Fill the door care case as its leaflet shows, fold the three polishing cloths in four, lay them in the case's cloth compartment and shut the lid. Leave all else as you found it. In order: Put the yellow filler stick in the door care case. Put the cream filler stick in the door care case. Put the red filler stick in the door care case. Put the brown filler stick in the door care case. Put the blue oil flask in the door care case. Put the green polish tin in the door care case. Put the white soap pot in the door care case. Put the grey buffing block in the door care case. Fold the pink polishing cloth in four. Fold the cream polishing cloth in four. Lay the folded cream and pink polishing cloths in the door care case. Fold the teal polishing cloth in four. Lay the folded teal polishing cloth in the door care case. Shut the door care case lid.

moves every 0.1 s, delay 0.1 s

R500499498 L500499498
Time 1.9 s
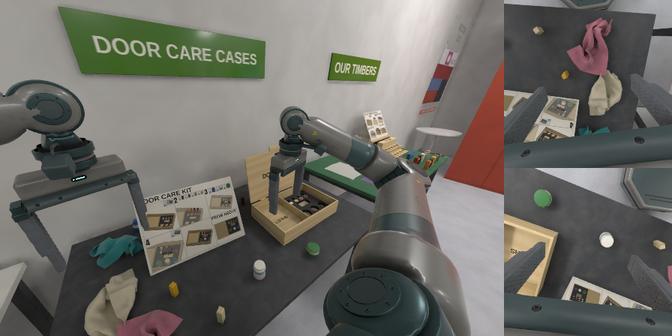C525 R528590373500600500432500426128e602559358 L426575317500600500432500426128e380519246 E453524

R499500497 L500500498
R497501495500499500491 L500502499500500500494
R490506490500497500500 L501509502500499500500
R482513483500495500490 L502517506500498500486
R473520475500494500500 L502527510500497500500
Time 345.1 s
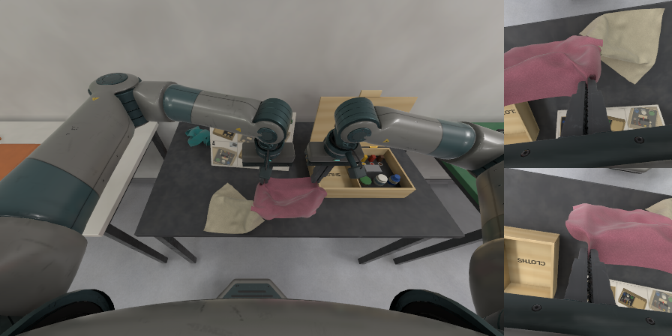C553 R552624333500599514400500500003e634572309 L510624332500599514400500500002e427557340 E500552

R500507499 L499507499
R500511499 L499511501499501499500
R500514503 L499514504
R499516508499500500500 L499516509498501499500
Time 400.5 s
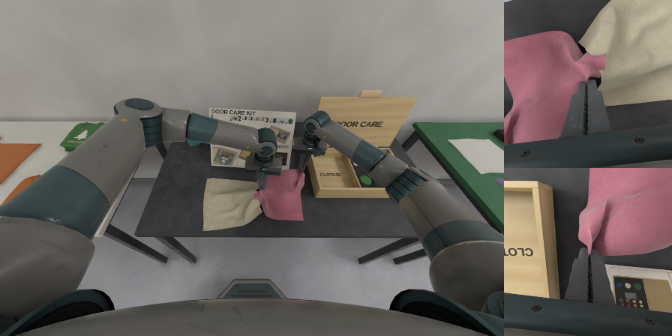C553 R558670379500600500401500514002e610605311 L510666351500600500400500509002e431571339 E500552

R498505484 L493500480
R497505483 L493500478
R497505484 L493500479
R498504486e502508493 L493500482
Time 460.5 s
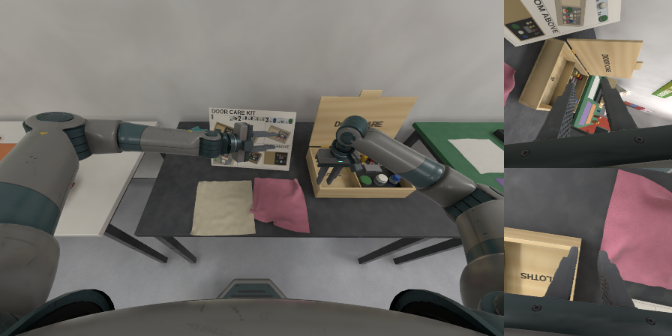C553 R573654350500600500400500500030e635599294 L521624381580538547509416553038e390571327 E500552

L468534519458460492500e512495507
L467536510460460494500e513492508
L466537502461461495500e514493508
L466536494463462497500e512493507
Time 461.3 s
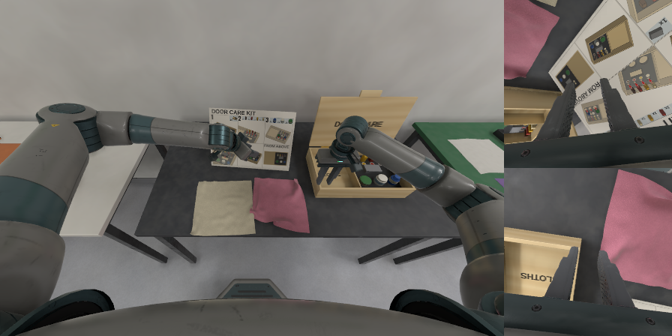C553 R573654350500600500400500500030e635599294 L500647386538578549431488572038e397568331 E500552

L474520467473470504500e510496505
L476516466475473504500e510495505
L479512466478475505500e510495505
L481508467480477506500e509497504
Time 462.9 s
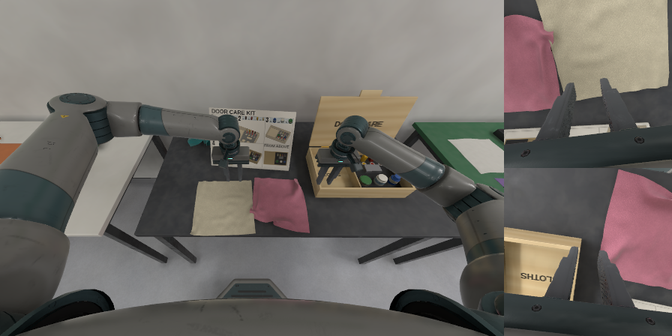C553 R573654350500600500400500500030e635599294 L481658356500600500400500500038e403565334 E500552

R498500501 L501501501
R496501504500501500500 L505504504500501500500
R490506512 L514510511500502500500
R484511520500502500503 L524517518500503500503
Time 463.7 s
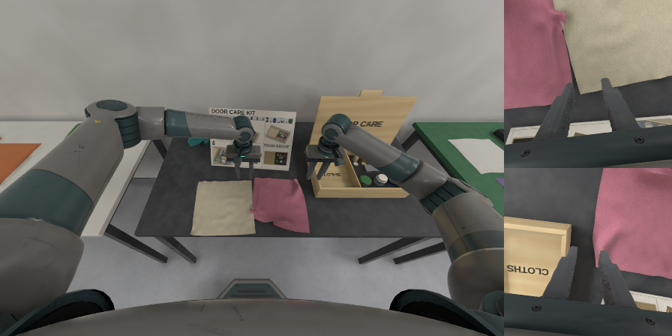C553 R565660361500600499400500504033e626602300 L494667366500600499400500504041e416571337 E500552

R480531534501502500500 L538528529501503499500e555523501
R484535531 L533528525501503499500
R489536525 L525528520
R492534519 L517527514
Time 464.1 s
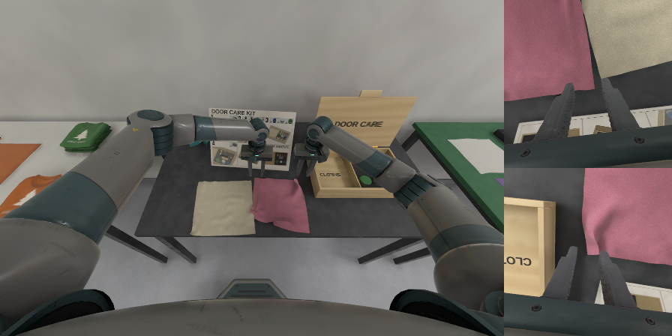C553 R558672372500600499400500506033e614606307 L506677376500600498400500508041e435578337 E500552

R495529512 L512525510
R497523507 L508522507
R498515503 L505516504
R499508501 L503510502
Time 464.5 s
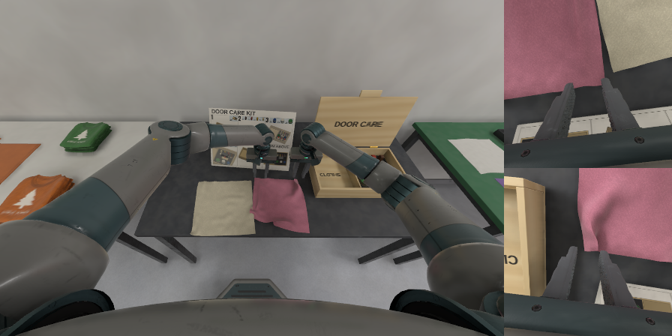C553 R557682377500600499400500506033e608610309 L511685380500600499400500509041e445585335 E500552

R499503500
hold
L499499500501500500500
hold
hold
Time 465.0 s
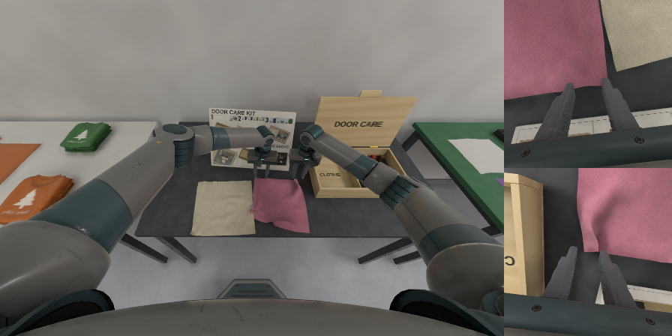C553 R557683377500600500400500506033e607611309 L511688380500600500400500509041e447587335 E500552

hold
hold
hold
L498498498
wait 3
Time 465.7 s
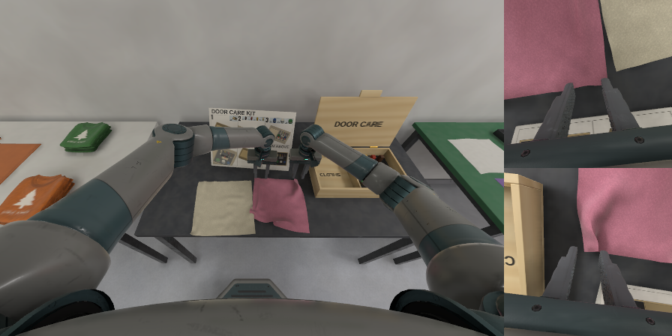C553 R557683377500600500400500506033e607611309 L511687380500600500400500509041e446586335 E500552

R499500498
R498502498 L499500499
R497507497 L499502498
R496511497e495502502 L500504498
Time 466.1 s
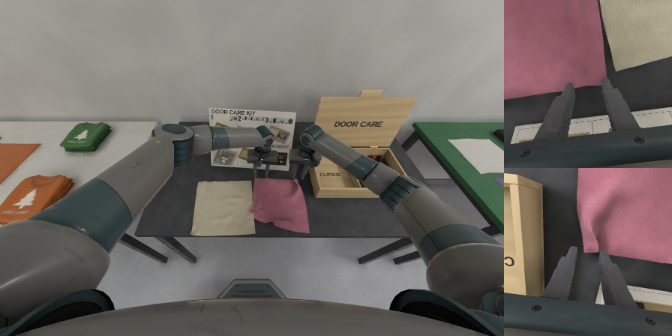C553 R556684377500600500400500506033e607611309 L511688380500600500400500509041e446586335 E500552

R496514496 L500506498
R496514497 L500507498
R497514497 L500507498
R498511498 L500506498
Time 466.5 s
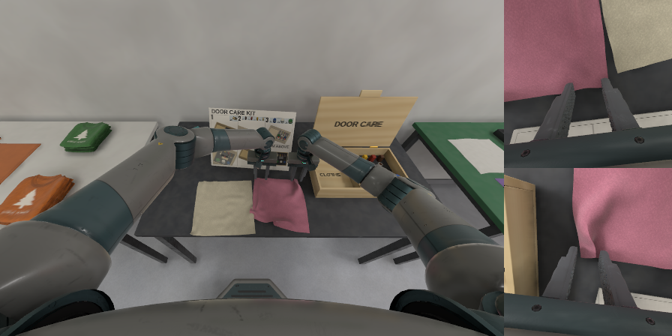C553 R555689376500600500400500506033e606612308 L511690380500600500400500509041e447588334 E500552

R498507499
R499503499 L499502498
R499501499
hold
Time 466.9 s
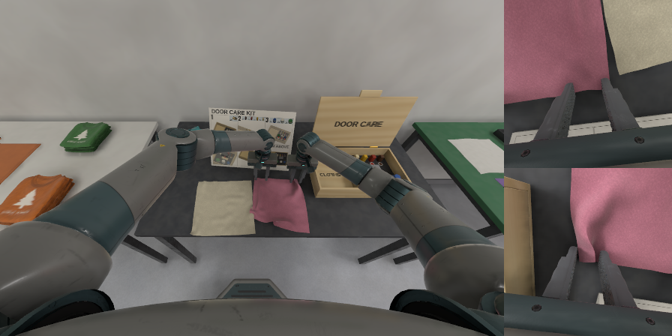C553 R555692376500600500400500506033e605613308 L512691380500600500400500509041e448589334 E500552

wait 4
R498498499
hold
hold
R499499499500499499500
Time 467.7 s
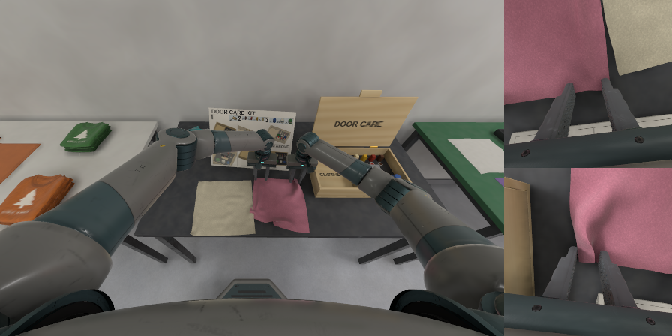C553 R555692376500600500400500506033e605613308 L511692380500600500400500509041e448589334 E500552

hold
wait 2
L499499499
L499500499
R499498499 L499502499
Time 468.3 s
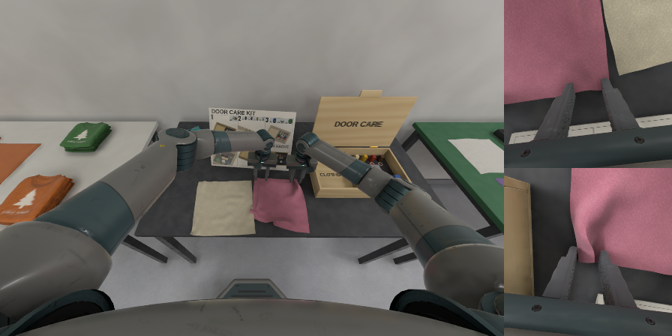C553 R555692376500600500400500505033e605613308 L511692380500600500400500509041e448589334 E500552

L499503499
L499503499
L499503499
L499503498500500500495
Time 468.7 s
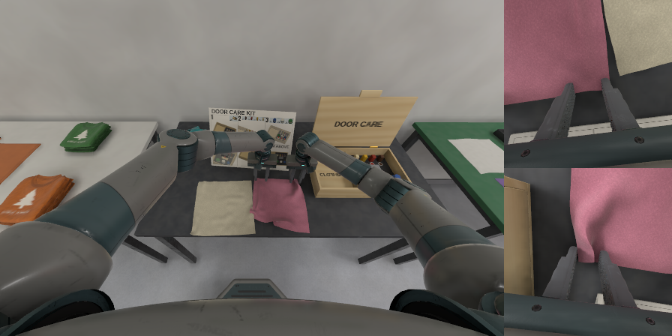C553 R555692376500600500400500505033e605613308 L511693380500600500400500509041e449590333 E500552

L500503498
L501502498500500500497
hold
L501502498500500500496
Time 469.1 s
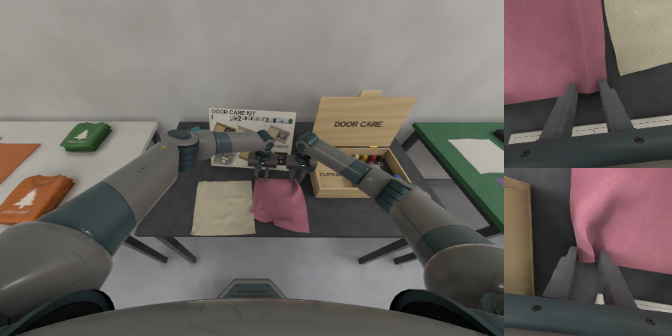C553 R555692377500600500400500505033e605613309 L512693380500600500400500509034e449590333 E500552

L501502498
L501502498500500500496
L501502498
L501502498500501500497
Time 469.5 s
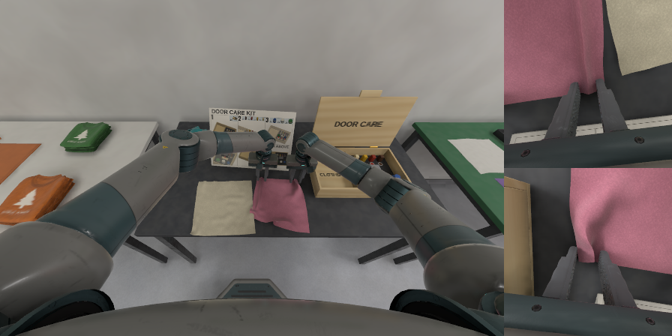C553 R555692376500600500400500505033e605613309 L512693380500600500400500509025e450590333 E500552

L502502498
L502502498500500500496
hold
L501502498500500500496
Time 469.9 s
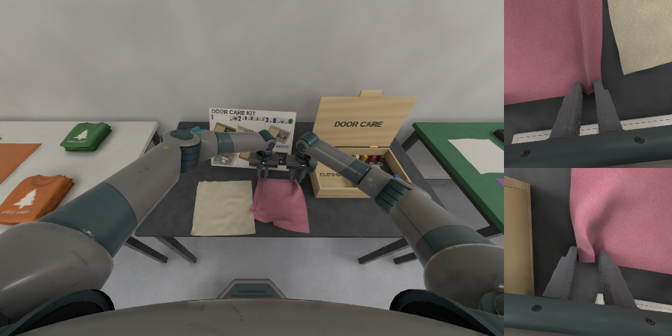C553 R555692376500600500400500505033e605613309 L513693380500600500400500509018e451590333 E500552

L501502498
L501502497500500500497
L502502497
L502502497500500500494
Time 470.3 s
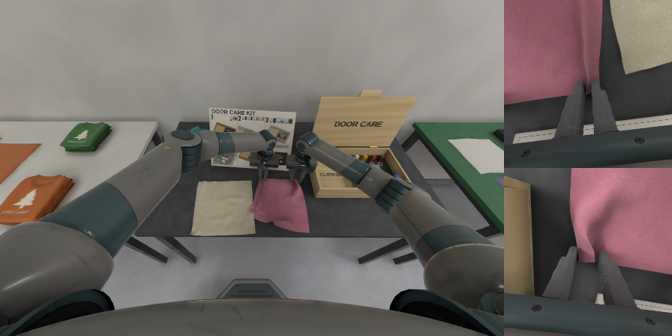C553 R555692376500600500400500505033e605613309 L514693380500600500400500509011e451590333 E500552

L503502497500500500494
L503502498
hold
hold
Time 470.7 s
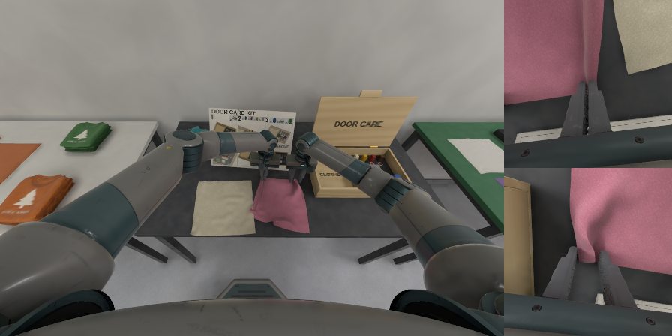C553 R555692376500600500400500505033e605613309 L515693380500600500400500509003e453591333 E500552

hold
hold
R499499499500500500489
hold
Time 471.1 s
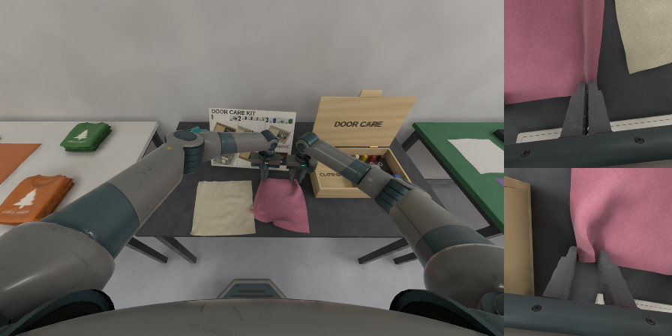C553 R555692376500600500400500505032e605613309 L515693380500600500400500509003e453591333 E500552

hold
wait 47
R500499500500500500490
hold
hold
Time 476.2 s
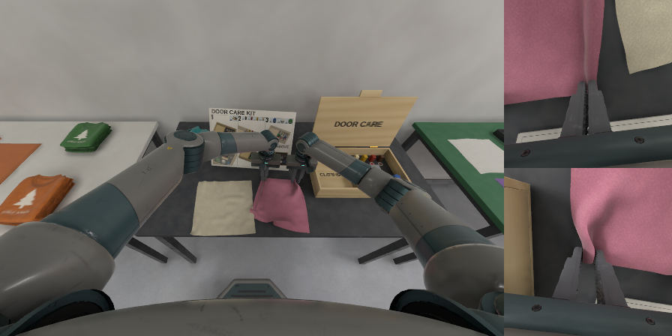C553 R555692376500600500400500505012e605613309 L515693380500600500400500509003e453591333 E500552

R499499499
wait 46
R499499499500500500494
R499499499500500500494
hold
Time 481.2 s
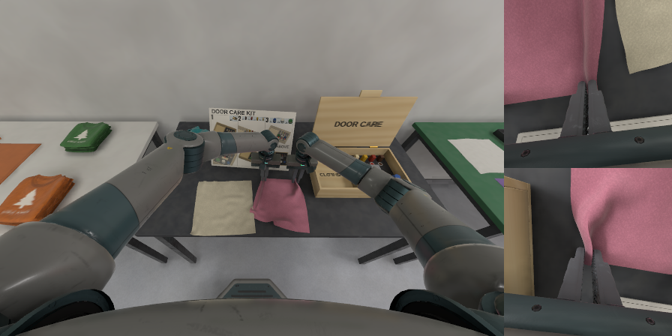C553 R555692376500600500400500505007e605613309 L515693380500600500400500509003e453591333 E500552

R500499499500500500495
hold
hold
hold
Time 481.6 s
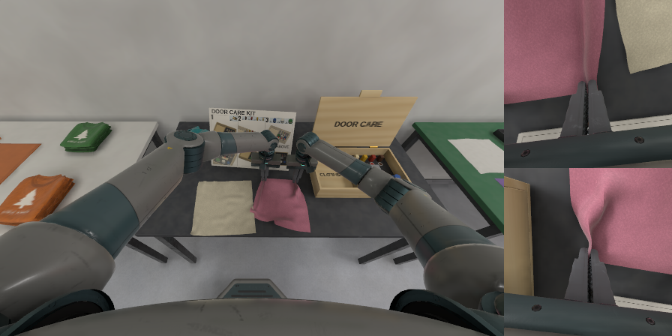C553 R555692376500600500400500505003e605613308 L515693380500600500400500509003e453591333 E500552

hold
hold
hold
L499499498
L498500498
L498499498
L498498498
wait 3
